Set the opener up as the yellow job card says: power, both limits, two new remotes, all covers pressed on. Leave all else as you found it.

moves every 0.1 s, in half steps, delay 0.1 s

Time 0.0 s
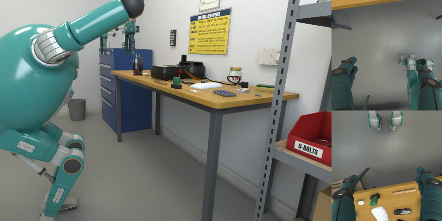C515 R454497545500600500466500594126t500425646i512574647m488574647e467453473 L396498634500600500534501406126t500575645i512426647m488426647e330469647

hold
R500496500e502502503 L500496500
R500486500e510512508 L499486498e506500506
R497472499e512510511 L499472498e510496508
R497462499e507498512 L500460500e510482505
R500452500e503488512 L498450501502500499500e512474504
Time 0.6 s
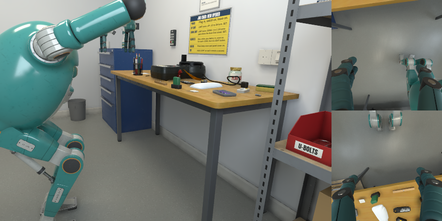C515 R454492545500600500466500594126t500425646i512574647m488574647e468455474 L396493633500600500534500406126t500575645i512426647m488426647e331469648

R500450500e500482512 L500450500e508468502
R500454500499500498500e499480510 L500454500e504462500
R500456500e498476508 L500458500e501458497
R500460500e498474504 L500460500e499460498
R500458500e498472504 L500458500e499458498
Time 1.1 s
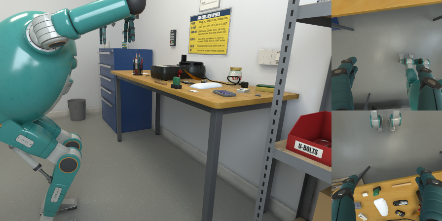C515 R454478545501600500466501594126t500425646i512574647m488574647e468448477 L396479633500600501534501406126t500575645i512426647m488426647e333457648

R500456500500500500500e496472505 L500454500e498454497
R500460500e498474504 L500460500e499458498
R500460500e497472502 L500460500e499460498
R500458500e495470503 L500458500e499458498
R500456500e494470506 L500458500e499456498
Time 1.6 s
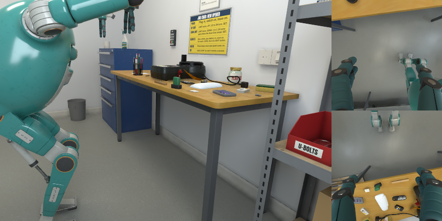C515 R454467545501600500466500594126t500425646i512574647m488574647e467442478 L396469633500600501534501406126t500575645i512426647m488426647e333447647

R500460500e494472506 L500458500e499456498
R501466502e494472502 L501464502e496456498
R503480501e495474496 L503476501e494462499
hold
R503502501499500503500
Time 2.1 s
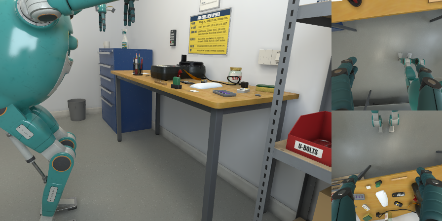C515 R454459545501600500466500594126t500425646i512574647m488574647e466433479 L397460633500600501534500406126t500575645i512426647m488426647e332435647

L498502501499500503500
hold
R497496499 L500498500
E499500
E486506
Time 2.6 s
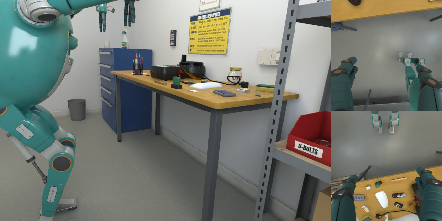C515 R454459545500600500466500594126t500425646i512574647m488574647e466434479 L396460634499600500534501406126t500575645i512426647m488426647e332435647

E459517
E431528
E416534
E424530
E450520
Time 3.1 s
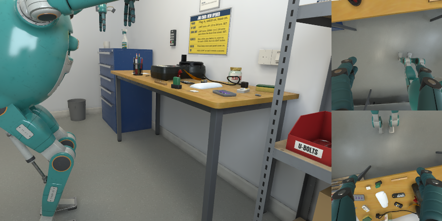C515 R454459545500600500466500594126t500425646i512574647m488574647e466434479 L396460634499600500534501406126t500575645i512426647m488426647e332435647

hold
hold
R500500500
hold
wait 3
B504502501
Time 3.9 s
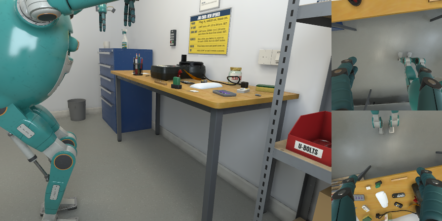C515 R454459545500600500466500594126t500425646i512574647m488574647e466434479 L396460634499600500534501406126t500575645i512426647m488426647e332435647

B510505502
B518508503
R504502505500500500500 B525511504
B531515506
R502500501 B536518507
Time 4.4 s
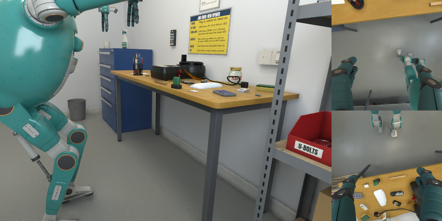C515 R459459551500600500465500594126t500425646i512574647m488574647e472434485 L401460639499600501535501406126t500575645i512426647m488426647e336435652

B542520508
B547522509
B552524510
B556526511
B559528511
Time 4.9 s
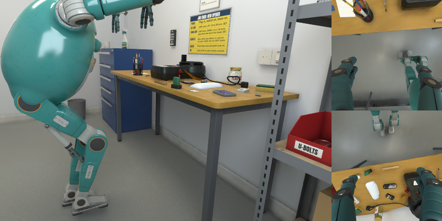C515 R476459573500600500462500593126t500425646i512574647m488574647e491434508 L415460659499600500538501407126t500575645i512426647m488426647e350435670

B560529511
B562530512
B564531512
B564531512
B564530512
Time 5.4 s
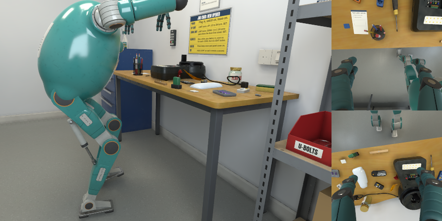C515 R499459606500600500458500591126t500425646i512574647m488574647e517434541 L434460689499600500542501409126t500575645i512426647m488426647e369435697

B562529512
B560529511
B557528511
B554526511
B551524510
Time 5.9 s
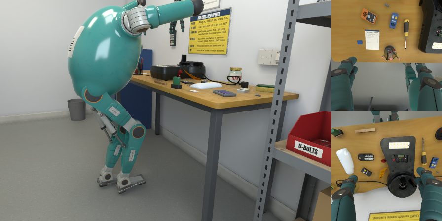C515 R523459642500600500454500589126t500425646i512574647m488574647e545434581 L454460722499600500546501411126t500575645i512426647m488426647e390435729

B546522508
B540519507
B535516507
B529514506
B523511504
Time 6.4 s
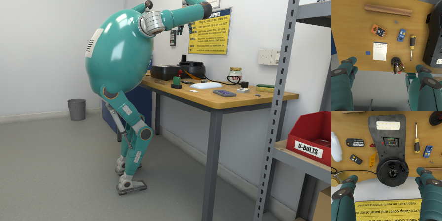C515 R537459665500600500451500587126t500425646i512574647m488574647e560434603 L465460743499600500549500413126t500575645i512426647m488426647e400435747

B516507503
B509504502
hold
hold
hold
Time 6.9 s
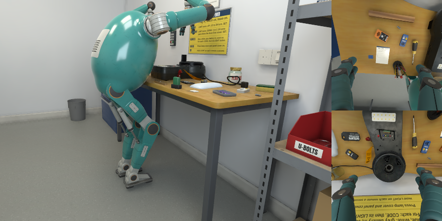C515 R540459671500600500450500587126t500425646i512574647m488574647e563434608 L468460748499600500549501413126t500575645i512426647m488426647e402435751

hold
hold
E495500
E476500
E453500
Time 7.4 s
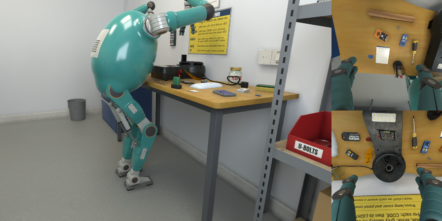C515 R540459671500600500450500587126t500425646i512574647m488574647e563434608 L468460748499600500549501413126t500575645i512426647m488426647e402435750

E440500
E449500
hold
hold
hold
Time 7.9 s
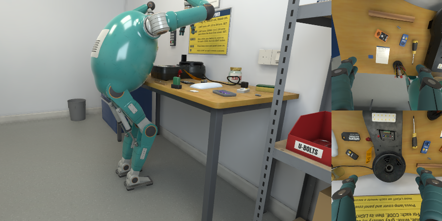C515 R540459671500600500450500587126t500425646i512574647m488574647e563434608 L468460748499600500549501413126t500575645i512426647m488426647e402435751

hold
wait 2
R502500497t500501500i500499500m500499500
R514506478502500497500t500509500i500491500m500491500e509488468
R532512456504500493500t500512500i500488500m500488500e516474431
R547516432505500491500t500511500i500489500m500489500e518468398
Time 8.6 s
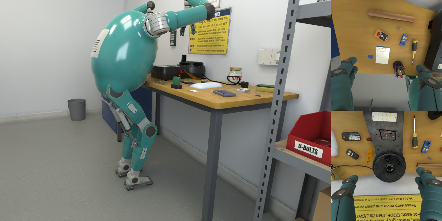C515 R541459669501600500450500587126t500428646i512571647m488571647e564433605 L468460749499600500549501413126t500575645i512426647m488426647e403435751

R559518416506500490500t500508499i500490499m500490499e513466379
R563522409507500488500t500507500i500489500m500489500e508480371
R562524411507500488500t500506500i500489500m500489500e504500378
R563524412507500488500t500506500i500488500m500488500
R564524410507500488500t500507500i500489500m500489500
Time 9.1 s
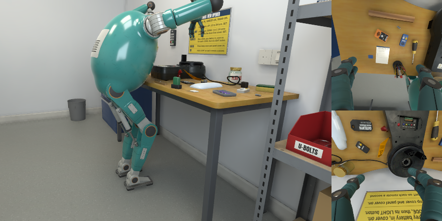C515 R558465645513599507450500587091t500443646i512551647m488551647e567428567 L468460748499600500549500413126t500575645i512426647m488426647e402435750

R562524411507500488500t500508500i500489500m500489500
R563522409507500488500t500508500i500490500m500490500
R563522412505500487500t500508500i500495500m500495500
R562524413505500487500t500509500i500496500m500496500
R561528412507500488500t500509500
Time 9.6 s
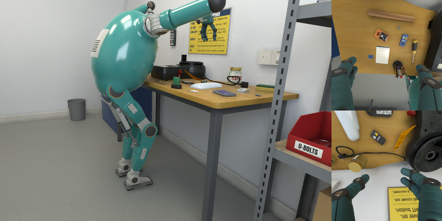C515 R576472621524596514450500587067t500454646i512538647m488538647e558434538 L468460748499600500549500413126t500575645i512426647m488426647e402435750

R561534412507500488500t500502499i500495499m500495499
R559542416507500488500t500515498i500486498m500486498
R558552418508500486500t500504500i500497500m500497500
R554558425506500485500t500502500i500503500m500503500
R551566425506502485500i500507501m500507501
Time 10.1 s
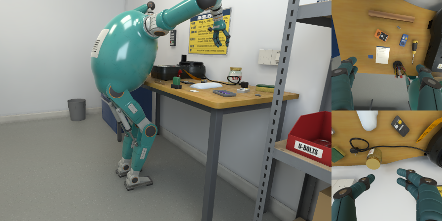C515 R591482600534592520450500587045t500467645i512529646m488529646e543435519 L468460748499600500549500413126t500575645i512426647m488426647e402435750

R548572431507502488500
R546576434507500488500
R546580434508500486500t500499500
R543580435508500486500
R543578435506500490500e497508496
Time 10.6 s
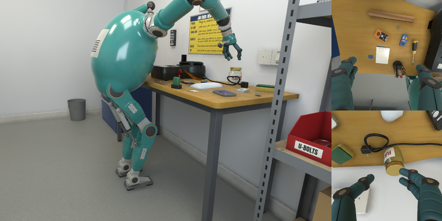C515 R605502581545586525451500587055t500463645i512535647m488535647e532432512 L468460748499600500549501413126t500575645i512426647m488426647e402435750

R543574439504500493500e509516500
R537562450503500495500
R529548461
R516526479
R504508493
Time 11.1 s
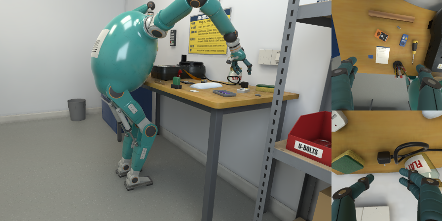C515 R616520567550582529451500587055t500463645i512535647m488535647e533435512 L468460748499600500549501413126t500575645i512426647m488426647e403436751

hold
R500498500
R502502501
R502518501
R501538503500498500500
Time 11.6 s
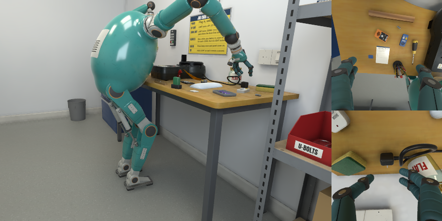C515 R616523566550582528451500587055t500463645i512535647m488535647e535436512 L468460748499600500549501413126t500575645i512426647m488426647e403436751

R503550504500496500500
R503554504
R502546501i500501500
R498534499
R500518500
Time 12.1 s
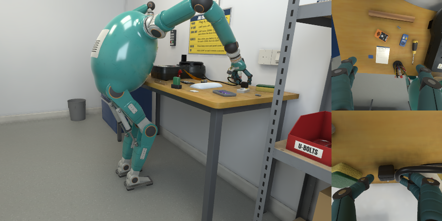C515 R617534567550582530449500586055t500463645i512536646m488535647e540440515 L468460748499600500549501413126t500575645i512426647m488426647e403436751

R498508499499500502500m500501500
hold
Rt500504500i500496500m500496500
Rt500505500i500495500m500495500
hold
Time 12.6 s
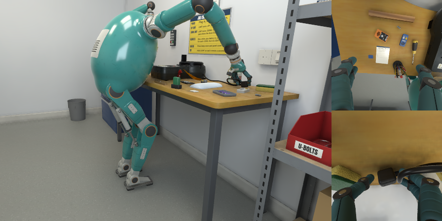C515 R616535567549582530449499586051t500466645i512534646m488533646e540440515 L468460748499600500549501413126t500575645i512426647m488426647e403436751

R502504497t500505500i500495500m500496500
Rt500505500i500495500m500496500
Rt500501500i500495500m500496500
Rt500499500i500500501
hold
Rm500495500
Ri500500499
